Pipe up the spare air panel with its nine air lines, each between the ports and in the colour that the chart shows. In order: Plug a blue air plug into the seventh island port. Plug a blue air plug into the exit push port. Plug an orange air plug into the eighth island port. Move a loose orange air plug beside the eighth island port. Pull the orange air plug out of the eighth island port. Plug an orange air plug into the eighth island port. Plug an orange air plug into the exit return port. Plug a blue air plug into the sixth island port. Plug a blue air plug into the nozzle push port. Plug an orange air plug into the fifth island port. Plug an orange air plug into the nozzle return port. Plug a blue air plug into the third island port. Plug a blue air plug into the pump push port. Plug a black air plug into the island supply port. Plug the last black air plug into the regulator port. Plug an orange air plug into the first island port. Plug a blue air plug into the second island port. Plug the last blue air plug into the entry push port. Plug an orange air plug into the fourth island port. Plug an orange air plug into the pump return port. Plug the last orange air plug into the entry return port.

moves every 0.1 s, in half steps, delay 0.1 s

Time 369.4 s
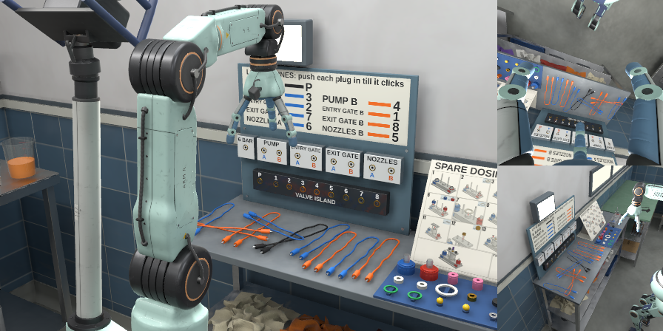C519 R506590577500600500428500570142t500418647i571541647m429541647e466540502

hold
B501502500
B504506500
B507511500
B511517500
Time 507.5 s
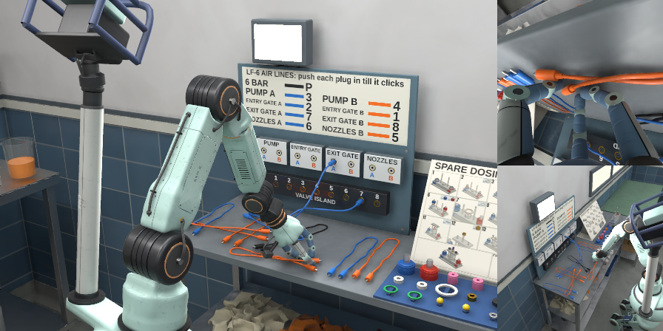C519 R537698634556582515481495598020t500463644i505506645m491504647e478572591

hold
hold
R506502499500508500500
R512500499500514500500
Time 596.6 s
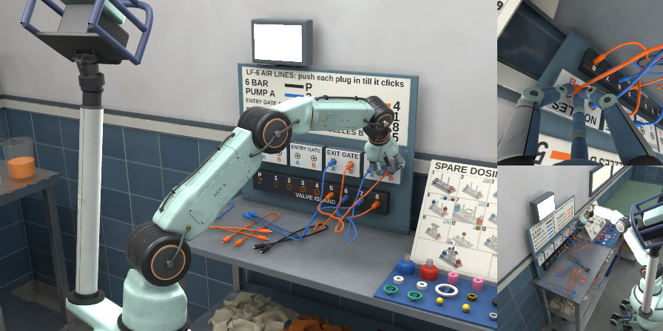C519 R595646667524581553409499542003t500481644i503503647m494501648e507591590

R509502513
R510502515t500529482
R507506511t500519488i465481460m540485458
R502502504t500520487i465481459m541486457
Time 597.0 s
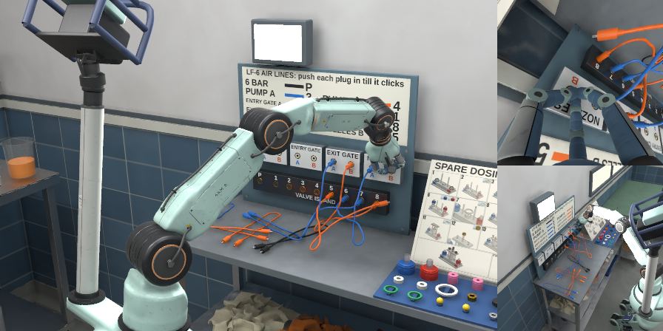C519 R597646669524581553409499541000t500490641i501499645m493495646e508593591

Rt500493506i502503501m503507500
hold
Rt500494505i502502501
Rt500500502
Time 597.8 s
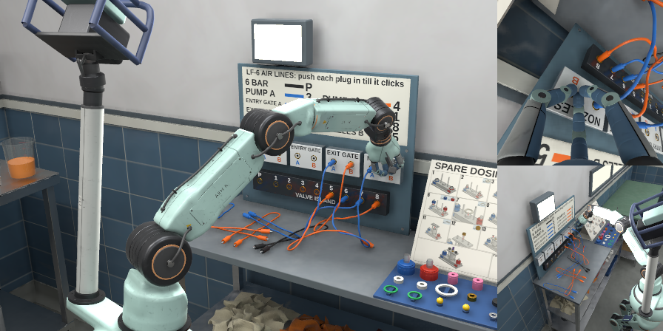C519 R597646669524581554409499541006t500482647i507504646m493502647e508593591

Rt500486499
hold
hold
hold
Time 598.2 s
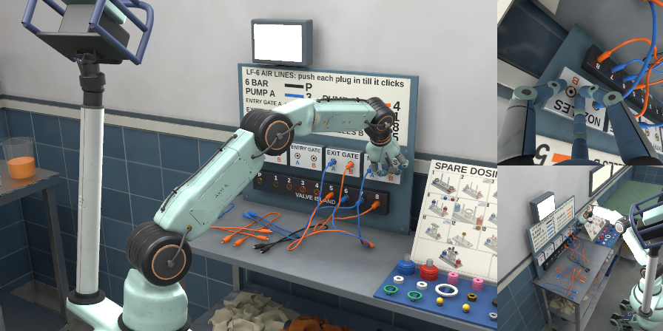C519 R597646669524581554409499541016t500468646i506504646m492504647e508593591

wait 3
R495488490
R490476477
R475464452
R461460432
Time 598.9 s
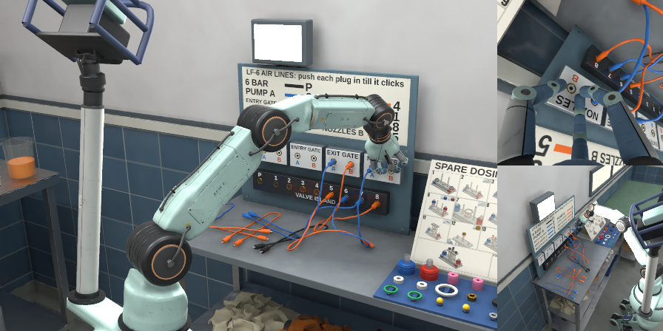C519 R595643666524581554409499541016t500468646i506504646m492504647e507590589

R447468417498504500500
R437484414496510502500
R432500427494526505500
R428512443490542505500
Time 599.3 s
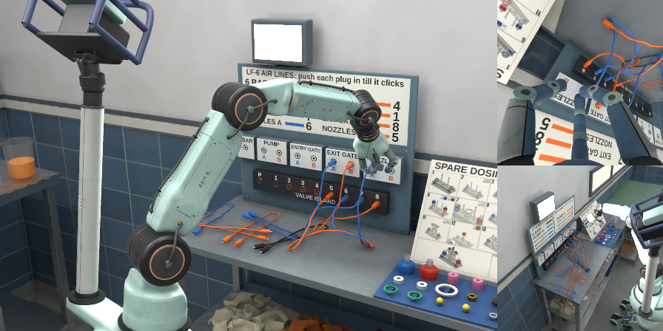C519 R582638646529582550414499550016t500468646i506504646m492504647e488571577

R430518461488548505500
R439518474489548507500
R446520487489548511500
R451522497491550513500
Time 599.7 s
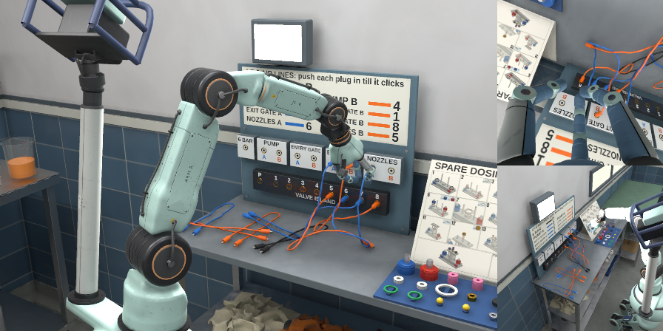C519 R568642639539587532437500577016t500468646i506504646m492504647e475564574

R453526509491552513500
R452530519491552515500
R451534527492556519500
R449540531494558521500
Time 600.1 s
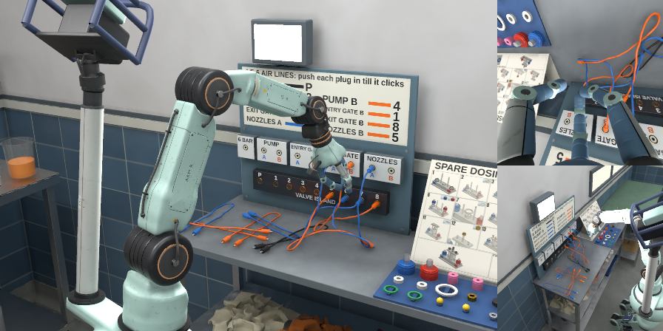C519 R559647641538591514466500594016t500468646i506504646m492504647e474564577

R447552534496560522500
R453562533498560524500
R476576543502552524500
R501588550504544522500
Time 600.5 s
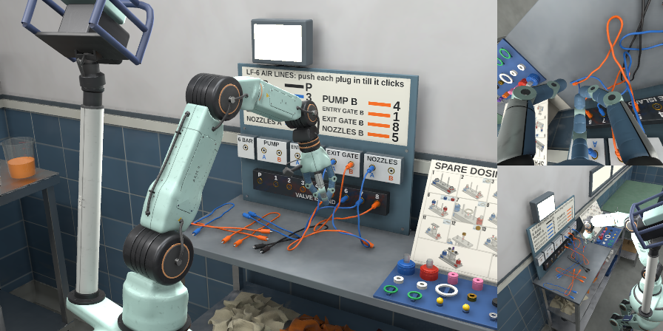C519 R548662650522598497514500599016t500468646i506504646m492504647e481573590

R515588551504530516500
R519582544503518510500
R515560529
R509534511
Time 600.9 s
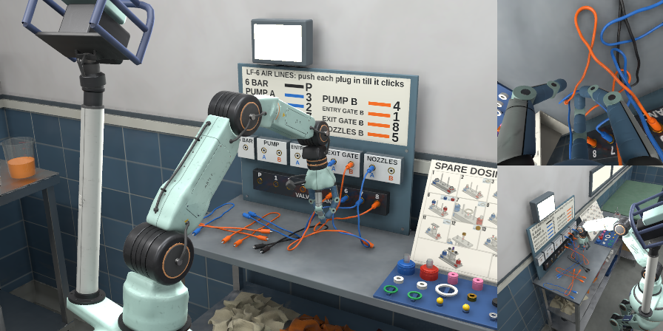C519 R551678659513599495530501596016t500468646i506504646m492504647e491585601

R504516502
hold
R500500500500500500500
hold
R500500500
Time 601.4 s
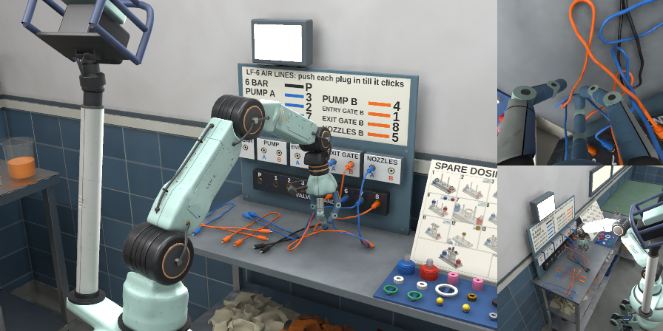C519 R552681659513599496529500596016t500468646i506504646m492504647e491586601

R502508504
R505518508
R505522506
R504522502
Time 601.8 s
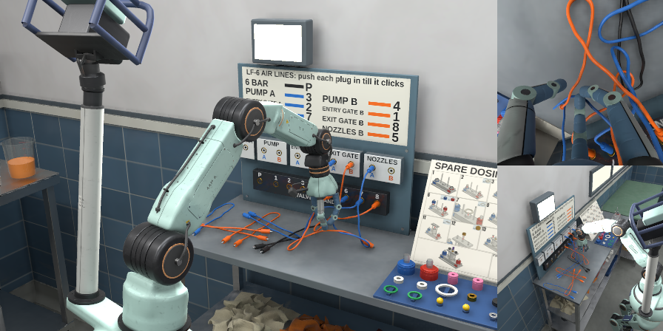C519 R553684660513599496529500596016t500468646i506504646m492504647e492588603

R504520498
R502514498
R500508498
hold
